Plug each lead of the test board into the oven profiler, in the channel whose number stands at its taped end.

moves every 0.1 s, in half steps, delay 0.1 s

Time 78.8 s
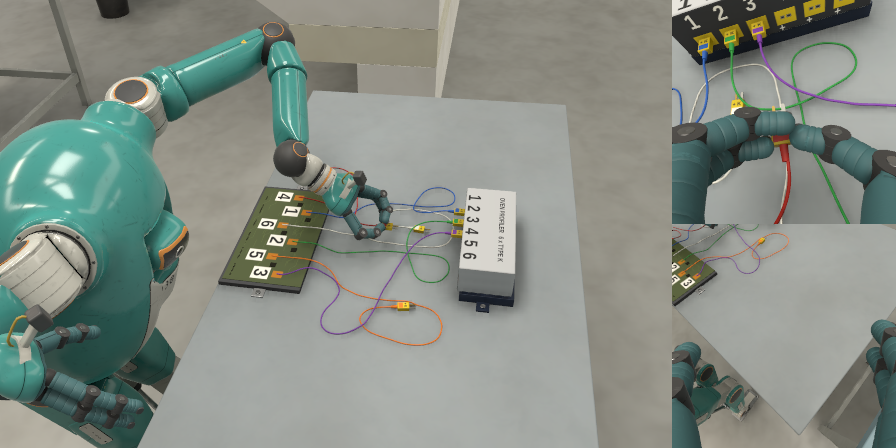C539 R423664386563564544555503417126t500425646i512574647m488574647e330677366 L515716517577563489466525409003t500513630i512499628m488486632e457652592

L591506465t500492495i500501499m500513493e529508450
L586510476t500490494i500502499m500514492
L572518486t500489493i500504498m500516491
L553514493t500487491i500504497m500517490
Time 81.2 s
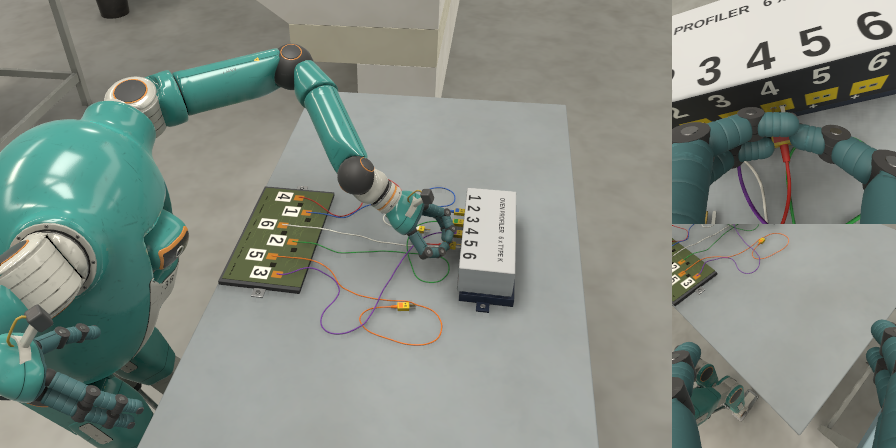C539 R423664386563564544555503417126t500425646i512574647m488574647e330677366 L544719507576564488466523409002t500512630i512502626m488486632e467657575

L506500499t500483488i500505497m500520488
L508500498
Lm500521488
L507500500
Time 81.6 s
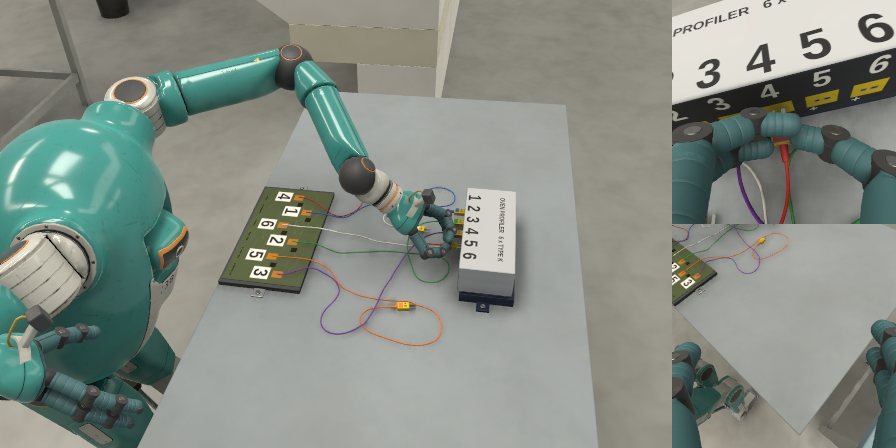C539 R423664386563564544555503417126t500425646i512574647m488574647e330677366 L545719506576564488466523409001t500512630i512503626m488486632e467657575

L507500500
hold
L506500499
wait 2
L504500501499500497500t500491495i500502499m500511495
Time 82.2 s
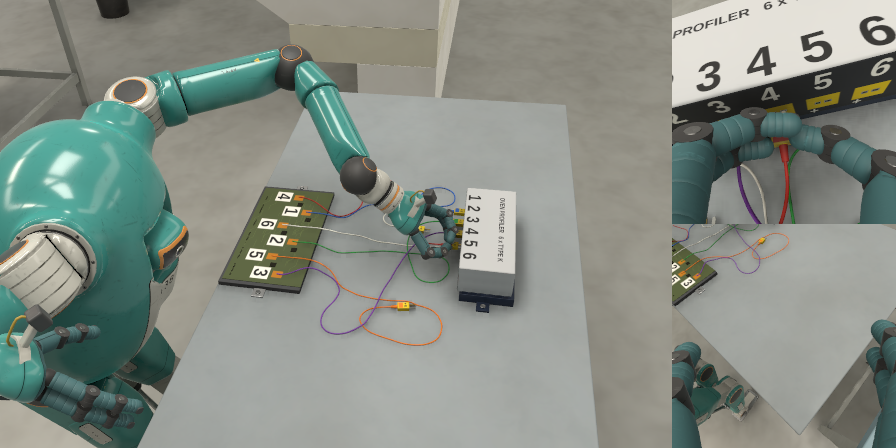C539 R423664386563564544555503417126t500425646i512574647m488574647e330677366 L545719506576564488466523409001t500512630i512503626m488485632e467657575

L503500499499500494500t500500501i500501500m500501500
L501500498500500493500t500502500i500498500m500499500
L500500500499500494500t500503500i500497500m500497500
L498500499499500494500t500504499i500496500m500495500
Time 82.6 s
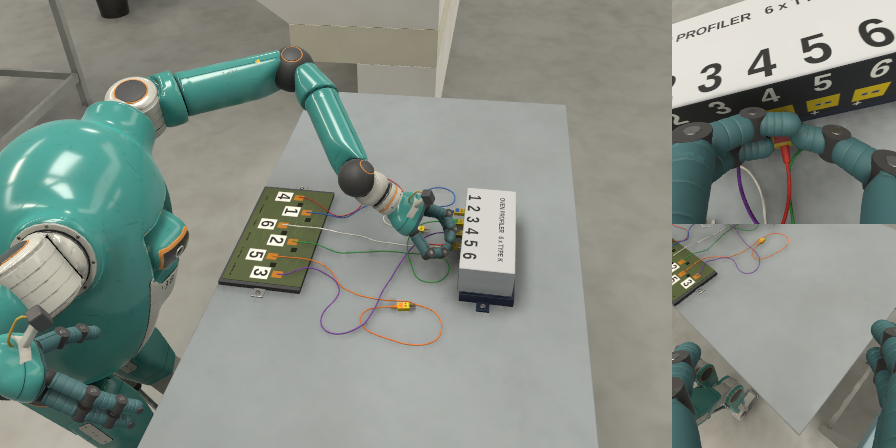C539 R423664386563564544555503417126t500425646i512574647m488574647e330677366 L545719506578561488467524409003t500513631i512502626m488485632e467658575

L497500501500500493500t500507499i500487501m500492499
L494502501506504492500t500504499i500485503m500496499
L492504504511508491500i500486504m500501499
L491506503515512488500i500491503
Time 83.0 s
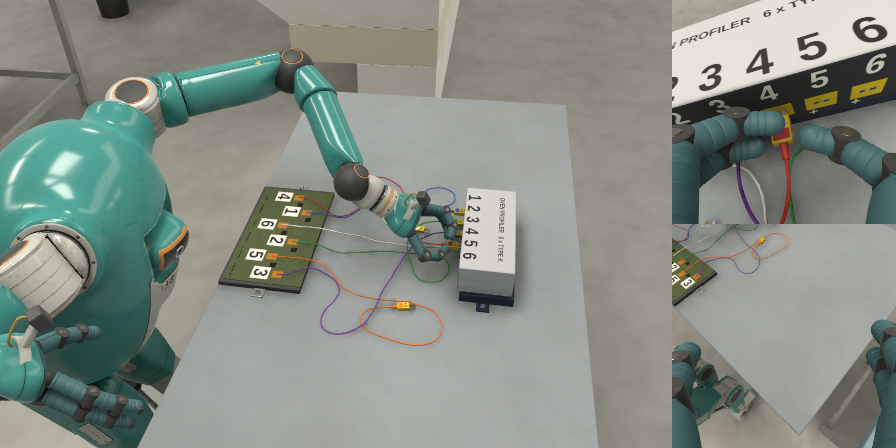C539 R423664386563564544555503417126t500425646i512574647m488574647e330677366 L545719506581557488466528410018t500519630i512490628m488479631e467659576

L489506502516516487500i500495502e497496508
L489506502516514487500
L489504502514510490500
L493502503508506496500
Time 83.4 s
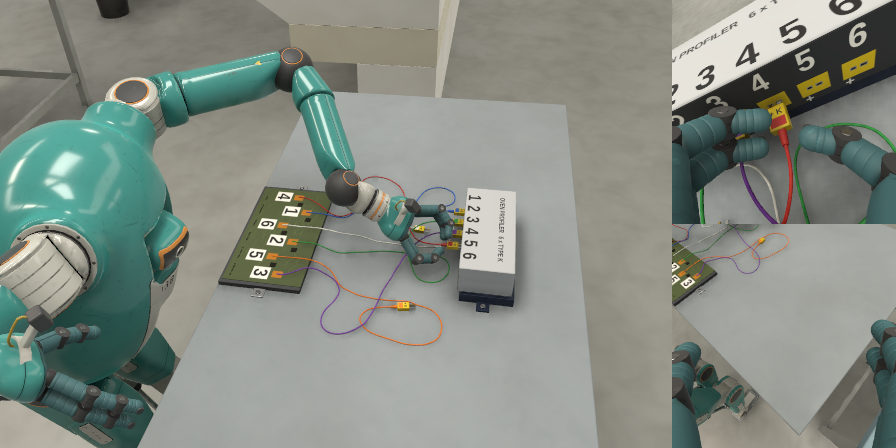C539 R423664386563564544555503417126t500425646i512574647m488574647e330677366 L542720507585551486461542418019t500519630i512483630m488482631e466659577

hold
L500502500
hold
hold
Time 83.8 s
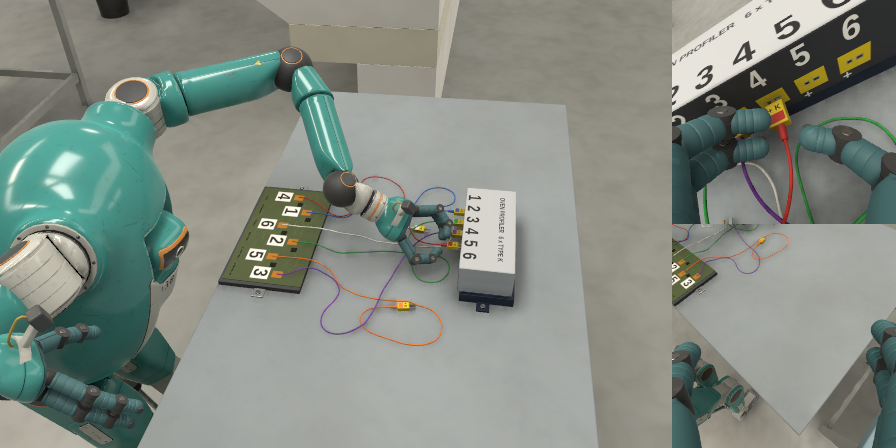C539 R423664386563564544555503417126t500425646i512574647m488574647e330677366 L542721507585550485460544420019t500519630i512483630m488482631e466659578

hold
L503500499t500494500i500505500m500505500
L506500499501498498500
Lm500505500
L503500499t500496500i500504500m500505500
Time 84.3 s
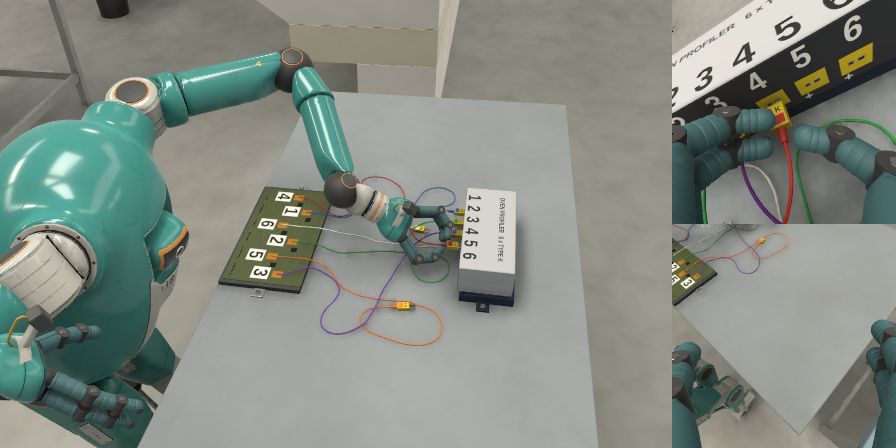C539 R423664386563564544555503417126t500425646i512574647m488574647e330677366 L542721507586550486461545420011t500514630i512487630m488486631e466659577

Lt500501499i500501500m500501499
L503500499t500499498i500502499m500502498
Lt500501500i500501500m500501500
L503500499t500498499i500502499m500502499
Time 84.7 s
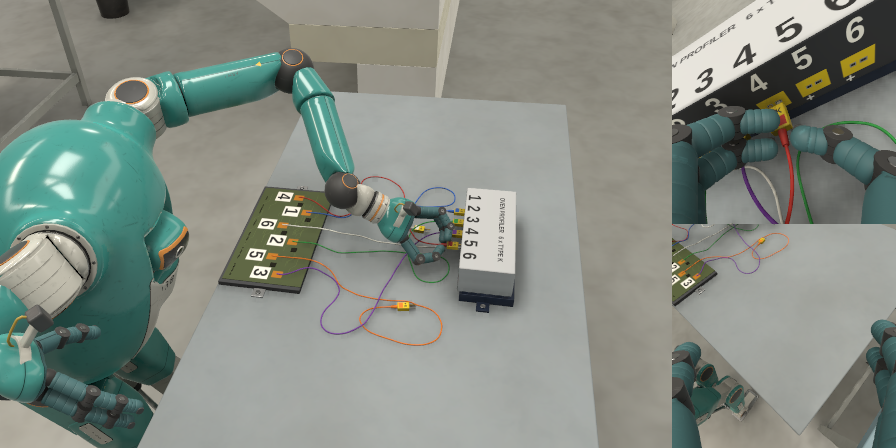C539 R423664386563564544555503417126t500425646i512574647m488574647e330677366 L543721507586550486461545420007t500513628i512489630m488489630e466660577

L506500499m500503499
L508500498t500498501i500500501m500501501
L508498498t500499500i500501500m500500501
L511498498t500498500m500500501
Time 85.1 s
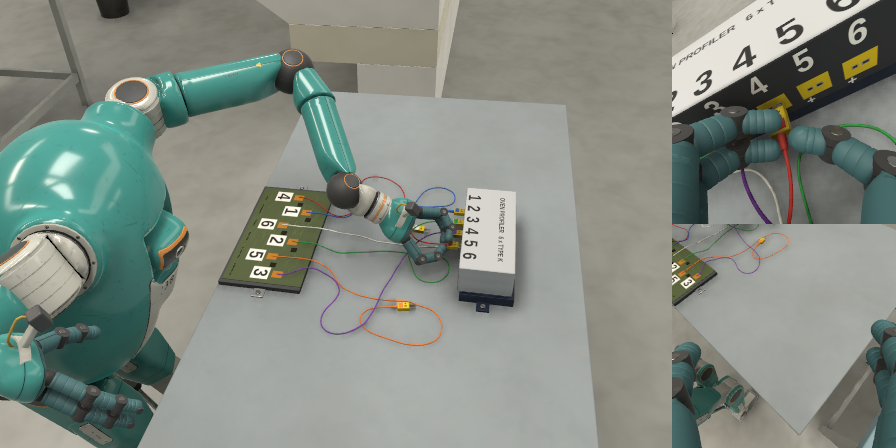C539 R423664386563564544555503417126t500425646i512574647m488574647e330677366 L544721507585550487461545420004t500512629i512490630m488491629e466660576

L516498498t500498499m500501500
L517498497i500501499
L517498497
L516498498
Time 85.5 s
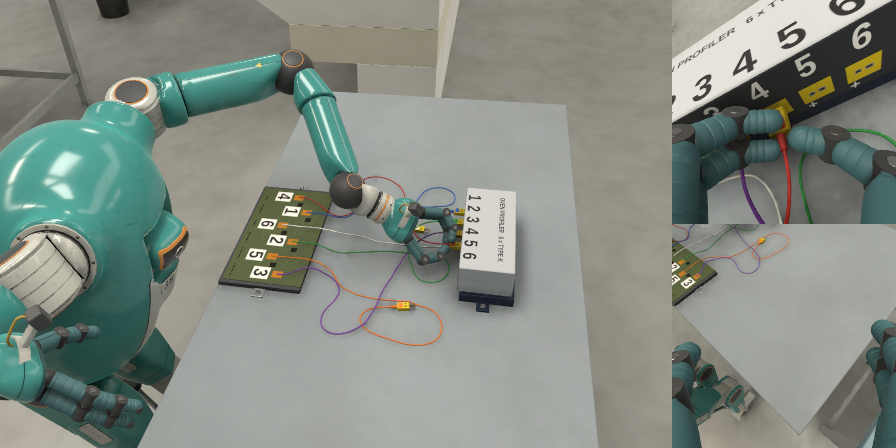C539 R423664386563564544555503417126t500425646i512574647m488574647e330677366 L545721506585550486461545420004t500512628i512491630m488491629e467660576

L517498500
L514498500
L509498501
L503498502
hold
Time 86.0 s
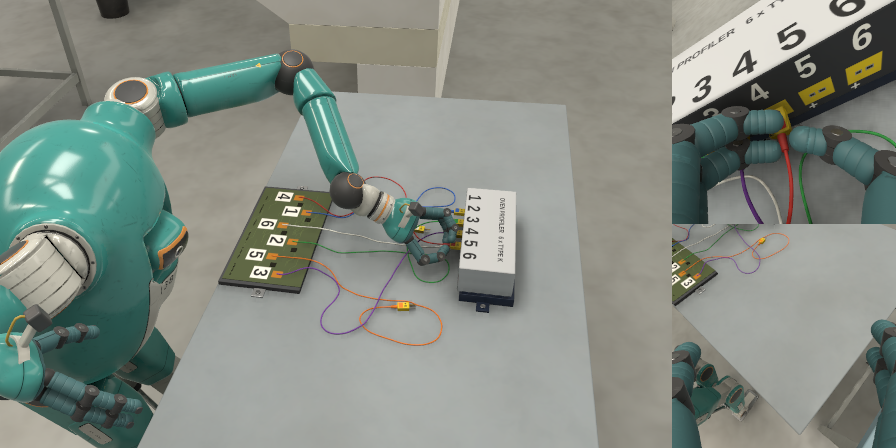C539 R423664386563564544555503417126t500425646i512574647m488574647e330677366 L545721507585550486461545420004t500512628i512491629m488492628e467660575

hold
hold
L488492504t500499499
L469482506t500500499
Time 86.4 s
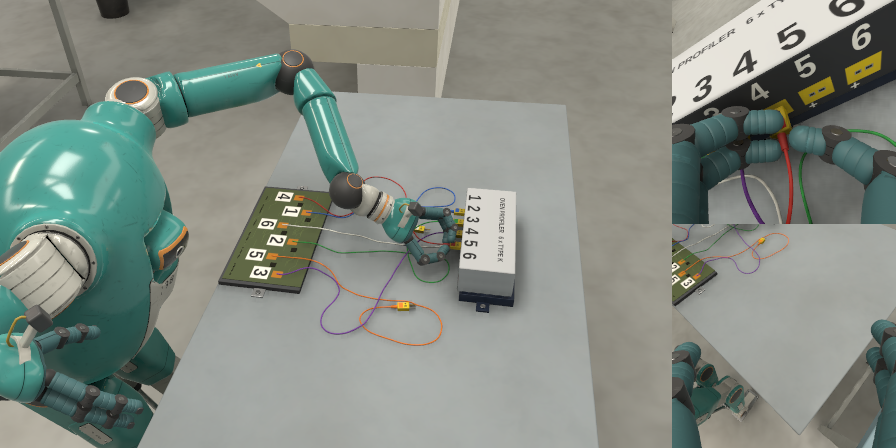C539 R423664386563564544555503417126t500425646i512574647m488574647e330677366 L545720507586550486461545420003t500512628i512491629m488492629e467660576

L459462496496494502500t500505500i500494500m500495500
L460446480494488506500t500509502i500490501m500490501e500460493
L456456451492484509500m500490501e513468460
L451478426489480512500t500505501e523488434
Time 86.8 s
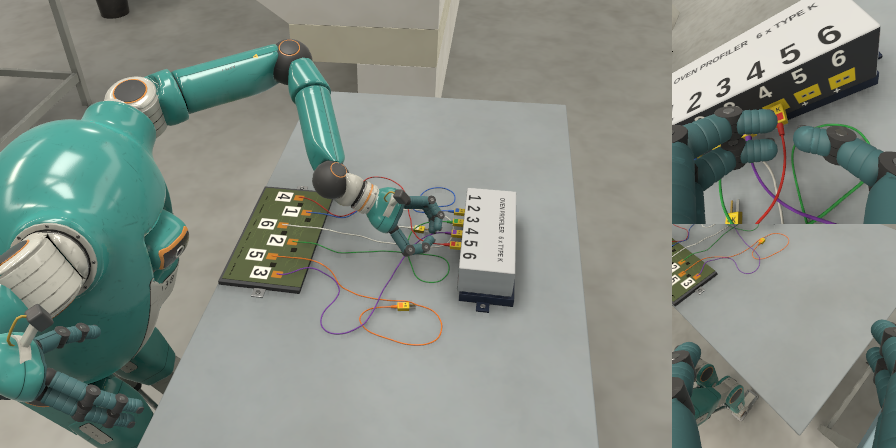C539 R423664386563564544555503417126t500425646i512574647m488574647e330677366 L536712504585552490465541416014t500517629i512485630m488486630e466655577

L450494413489478512500e527504414
L451502411489478512500e524510408
L452510414488480511500i500499500m500499500e518516406
L455524421489482509500
